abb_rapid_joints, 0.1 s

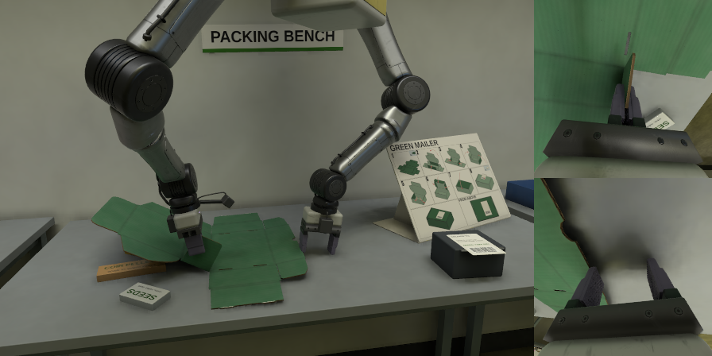R joints -31 2 -41 79 -26 -47 109, 42 -11 822, 13 9 -99, -82 -55 -16, 68. L joints 28 38 -92 85 47 -51 -85, 271 209 867, -14 -9 -99, -56 83 0, 2. Torso joints 679. Base. Camera -283 891 1245, 45 -86 -24, -89 -46 -3
T_ROB_R: MoveAbsJ [-30.6,2.3,-41.2,78.5,-25.8,-46.7,109.0], vmax, fine, tool0;
T_ROB_R: g_MoveTo 68.4;
T_ROB_L: MoveAbsJ [28.1,38.0,-91.7,84.8,47.3,-50.7,-85.3], vmax, fine, tool0;
T_ROB_L: g_MoveTo 2.4;
Set_torso [678.6];
Set_base [0.0,0.0,0.0];

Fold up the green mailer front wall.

T_ROB_R: MoveAbsJ [-32.4,3.4,-40.8,79.6,-31.1,-36.8,112.9], vmax, fine, tool0;
T_ROB_R: g_MoveTo 70.0;
T_ROB_L: MoveAbsJ [28.0,37.8,-91.8,84.8,47.5,-50.6,-85.5], vmax, fine, tool0;
T_ROB_L: g_MoveTo 0.0;
Set_base [-0.1,0.0,0.0];
